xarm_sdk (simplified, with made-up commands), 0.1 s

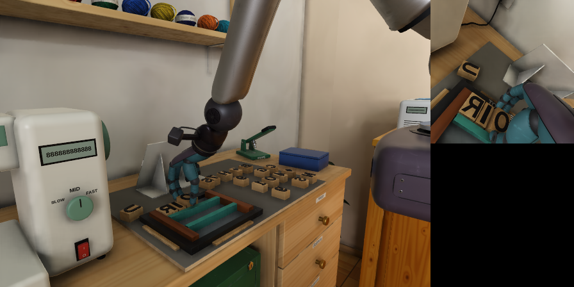R 536 147 809, 0 0 -100, 100 0 0, 37, tips 15 20 125, 24 72 126, 7 72 126, -10 43 56, -22 42 51. Base. Camera 63 521 1062, 69 -70 -20, -72 -70 -1
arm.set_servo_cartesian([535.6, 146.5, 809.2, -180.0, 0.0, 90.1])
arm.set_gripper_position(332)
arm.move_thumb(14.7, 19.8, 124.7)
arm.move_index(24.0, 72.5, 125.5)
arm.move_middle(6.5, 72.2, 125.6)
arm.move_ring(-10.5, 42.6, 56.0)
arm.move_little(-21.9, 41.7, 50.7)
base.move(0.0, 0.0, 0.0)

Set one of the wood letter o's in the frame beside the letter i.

arm.set_servo_cartesian([536.1, 149.8, 807.1, -180.0, 0.0, 90.1])
arm.set_gripper_position(204)
arm.move_thumb(15.2, 32.7, 122.6)
arm.move_index(23.1, 67.3, 124.6)
arm.move_middle(6.2, 65.2, 123.7)
arm.move_ring(-10.7, 42.8, 55.6)
arm.move_little(-21.2, 40.9, 51.4)
base.move(0.0, -0.2, 0.0)
